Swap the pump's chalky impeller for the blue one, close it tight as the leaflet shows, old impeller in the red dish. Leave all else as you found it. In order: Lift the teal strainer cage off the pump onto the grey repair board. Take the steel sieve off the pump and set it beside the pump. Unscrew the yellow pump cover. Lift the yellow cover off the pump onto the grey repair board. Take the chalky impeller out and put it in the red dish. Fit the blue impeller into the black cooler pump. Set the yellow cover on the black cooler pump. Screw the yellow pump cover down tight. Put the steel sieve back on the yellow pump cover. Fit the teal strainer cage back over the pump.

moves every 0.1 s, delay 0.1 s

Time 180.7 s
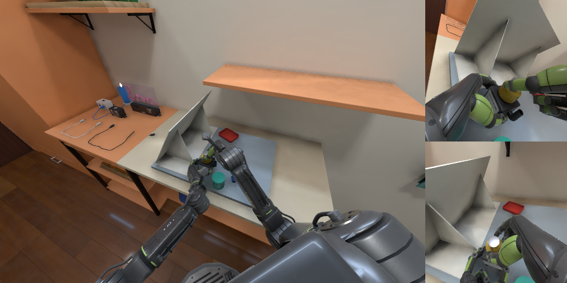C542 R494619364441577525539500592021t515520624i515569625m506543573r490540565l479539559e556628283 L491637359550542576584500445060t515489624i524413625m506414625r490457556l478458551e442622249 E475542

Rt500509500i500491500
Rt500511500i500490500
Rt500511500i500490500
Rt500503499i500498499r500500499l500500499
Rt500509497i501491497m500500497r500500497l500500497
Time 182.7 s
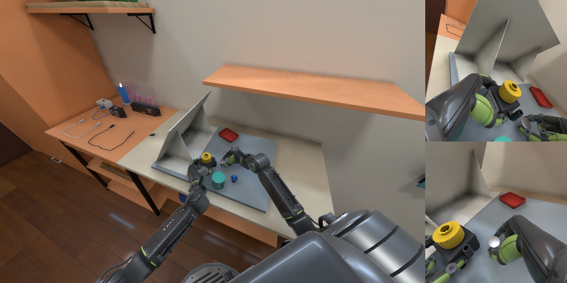C542 R514640369436577509515500599013t515527624i515566625m506545563r490541557l478542551e577625275 L491637359550542576584500445060t515489624i524413625m506414625r490457556l478458551e442622249 E475542

R500503499
R499501499
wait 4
Rt500508498i501492498
R500499499500501500500t500501500i500499500
R500499498500502500500t500498500i500502500
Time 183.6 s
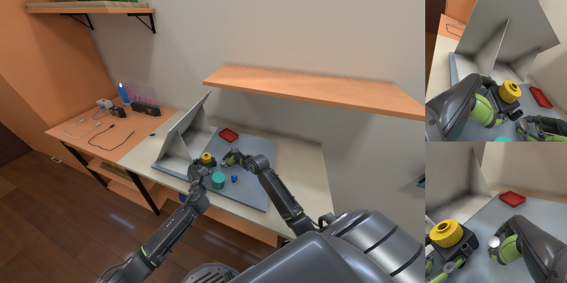C542 R514642369437577510515500599014t515527624i515566625m506545563r490542556l478542550e576625274 L491637360550542576584500445060t515489624i524413625m506414625r490457556l478458551e442622250 E475542

R499500498500503500500t500496500i500504500
R499499499500503500500t500490500i500511500m500499503r500499502l500499501
R499497499t500479500i500521500m500500506r500497503l501498505
R500490499501501500500t500483500i500517500m500500506r500499506l500499504
R501482498m500500506r500500504l501498504
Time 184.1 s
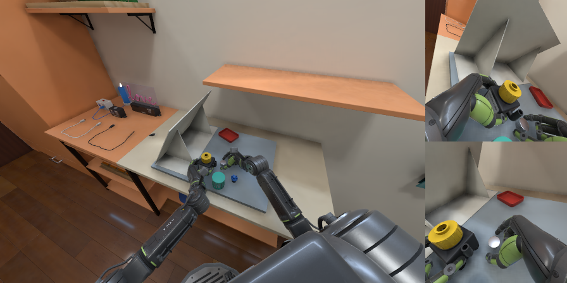C542 R514641369437577512519500598038t515511625i515584625m506544567r490540559l478540553e575626273 L491637359550542576584500445060t515489624i524413625m506414625r490457556l478458551e442622249 E475542

R503471498m500499505r500499503l500499504
R503461498m500499504r500500502l501499504
R497453498499500498500r500500502
R488452496498499493500r500500502
R474464494496498480500r500500502l500500501
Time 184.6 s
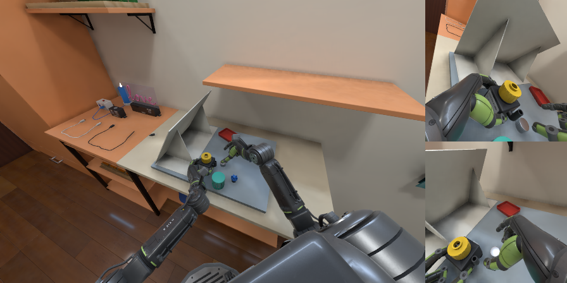C542 R514623368439578512520500598046t515505624i515589625m506543574r490540564l479539559e575624279 L491637359550542576584500445060t515489624i524413625m506414625r490457556l478458551e442622249 E475542

R463480493494498467500
R458490494494498464500
R459495494494499468500r500500501
R468497494495499475500
R478497494497499483500
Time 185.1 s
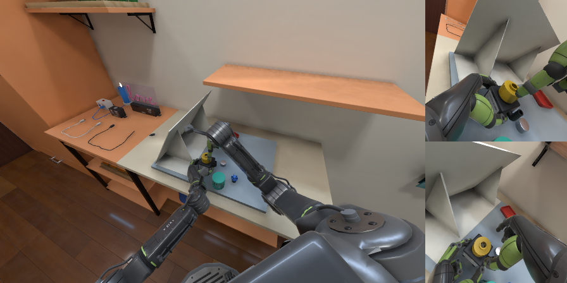C542 R497616365489599502517500598046t515505624i515589625m506543574r490540566l479539560e556613308 L491637359550542576583500445060t515489624i524413625m506414625r490457556l478458551e442622249 E475542

R489498496498499491500
hold
hold
hold
hold
